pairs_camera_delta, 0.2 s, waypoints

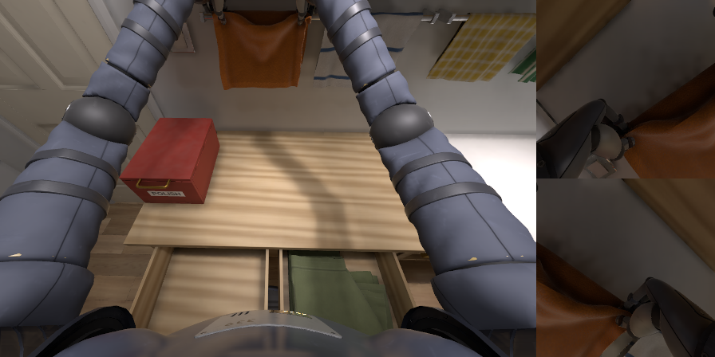R 94 -469 513, 2 0 100, 2 -100 0, 0, tips 16 35 125, 22 50 126, 4 49 126, -12 47 120, -27 50 109. L -131 -473 516, 2 1 100, -2 100 -1, 1, tips 16 -35 124, 22 -52 126, 2 -50 126, -12 -52 119, -27 -50 109. Base. Head 0 52. Camera 730, 0 -62 -79

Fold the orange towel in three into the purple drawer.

R: position x=-1 y=-9 z=-2 thumb thumb_x=+4 thumb_y=+38 thumb_z=-19 index index_x=-3 index_y=-21 index_z=-11 middle middle_x=+2 middle_y=-12 middle_z=-6 ring ring_x=+0 ring_y=+1 ring_z=+0 little little_x=+0 little_y=-1 little_z=+0 | L: position x=+1 y=-9 z=-1 grip=-1 thumb thumb_x=+5 thumb_y=-38 thumb_z=-19 index index_x=-3 index_y=+24 index_z=-12 middle middle_x=+4 middle_y=+11 middle_z=-6 ring ring_x=+0 ring_y=-1 ring_z=+0 little little_x=+0 little_y=+0 little_z=+0 | base forward=+0 left=+0 turn_left=+0.0
